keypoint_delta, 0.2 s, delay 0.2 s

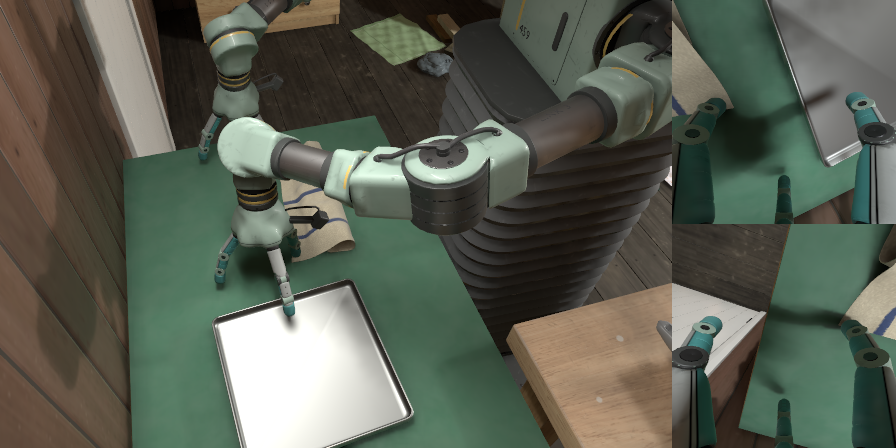R -198 726 850, -8 99 6, 6 7 -100, 142, tips 0 -82 146, 66 41 149, -70 41 147. L -107 720 503, 4 97 -23, 46 -22 -86, 142, tips 0 82 147, 65 -42 148, -71 -41 147. Base. Camera 753, 0 76 65, 100 0 0

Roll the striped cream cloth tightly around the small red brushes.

R520472478435498477561501511t500500500i504500498m500499500 L553470531468511500522496525t500500500i505501499m500500500 B500500500
